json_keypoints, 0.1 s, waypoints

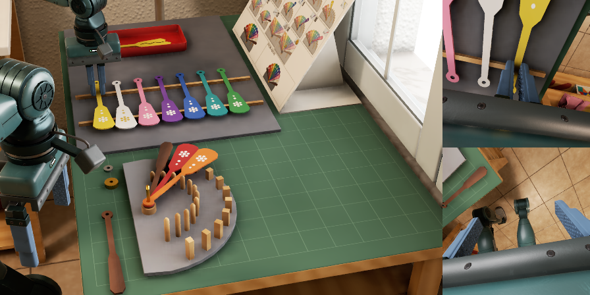R 385 -158 196, 0 0 -100, 0 -100 0, 110. L 249 462 33, -1 0 -100, -92 -38 0, 9. Base. Camera 715 -800 808, -12 81 -58, 99 15 0
{"right": {"points": [385.4, -158.1, 316.4, 385.5, -93.0, 196.4, 385.4, -223.0, 196.3]}, "left": {"points": [249.2, 461.7, 152.7, 235.2, 456.8, 32.7, 261.8, 467.8, 32.6]}, "base": [0.0, 0.0, 0.000]}

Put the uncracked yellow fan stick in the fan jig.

{"right": {"points": [385.4, -158.3, 316.5, 385.5, -93.1, 196.6, 385.4, -223.1, 196.4]}, "left": {"points": [250.1, 461.1, 163.3, 240.1, 457.9, 43.4, 258.6, 465.4, 43.3]}, "base": [0.2, -0.1, 0.000]}
